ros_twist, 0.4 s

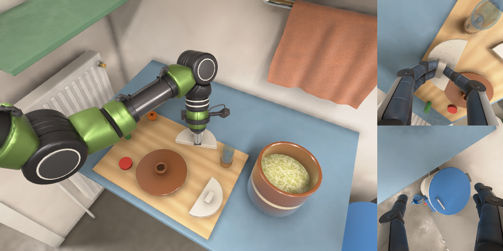R 667 -323 99, 42 25 -87, 91 -13 40, 126, tips 0 -75 146, 12 74 147, -12 74 147. L 584 207 107, 16 16 -97, -63 -74 -23, 10, tips 0 13 144, 12 -11 146, -12 -17 146. Camera 294 -114 696, 38 48 -79, 77 -64 -2

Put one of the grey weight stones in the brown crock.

right_twist: {linear: {x: 0.000, y: 0.000, z: 0.000}, angular: {x: 0.00, y: 0.00, z: 0.00}}
right_gripper: {position: 0.126}
right_thumb: {thumb_x: 0.000, thumb_y: 0.000, thumb_z: 0.000}
right_index: {index_x: 0.000, index_y: 0.000, index_z: 0.000}
right_middle: {middle_x: 0.000, middle_y: 0.000, middle_z: 0.000}
left_twist: {linear: {x: 0.069, y: -0.165, z: 0.151}, angular: {x: 0.01, y: 0.04, z: 1.07}}
left_gripper: {position: 0.000}
left_thumb: {thumb_x: 0.000, thumb_y: 0.000, thumb_z: 0.000}
left_index: {index_x: 0.000, index_y: 0.000, index_z: 0.000}
left_middle: {middle_x: 0.000, middle_y: 0.000, middle_z: 0.000}
